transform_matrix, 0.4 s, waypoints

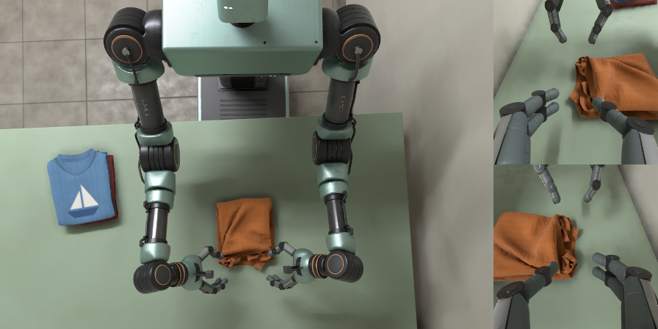R 627 -74 97, 9 62 -78, 99 3 14, 49, tips 0 -34 146, 12 32 147, -12 32 147. L 620 79 98, 12 -67 -73, -99 -3 -14, 49, tips 0 34 146, 12 -33 147, -12 -33 147. Base. Camera 402 -1 1215, -6 1 -100, 2 100 1
right matrix: -0.109 0.990 0.086 0.627 0.783 0.032 0.621 -0.074 0.613 0.135 -0.779 0.097; gripper: 0.049; thumb: 0.000 -0.034 0.146; index: 0.012 0.032 0.147; middle: -0.012 0.032 0.147
left matrix: -0.070 -0.990 0.123 0.620 -0.741 -0.031 -0.670 0.079 0.667 -0.138 -0.732 0.098; gripper: 0.049; thumb: 0.000 0.034 0.146; index: 0.012 -0.033 0.147; middle: -0.012 -0.033 0.147
base: 0.000 0.000 0.000

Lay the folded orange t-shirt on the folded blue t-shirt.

right matrix: 0.014 0.997 -0.073 0.619 0.791 0.033 0.611 -0.070 0.612 -0.066 -0.788 0.074; gripper: 0.054; thumb: 0.000 -0.038 0.146; index: 0.012 0.036 0.147; middle: -0.012 0.036 0.147
left matrix: 0.073 -0.997 -0.033 0.611 -0.758 -0.034 -0.651 0.075 0.648 0.073 -0.758 0.074; gripper: 0.054; thumb: 0.000 0.037 0.146; index: 0.012 -0.036 0.147; middle: -0.012 -0.036 0.147
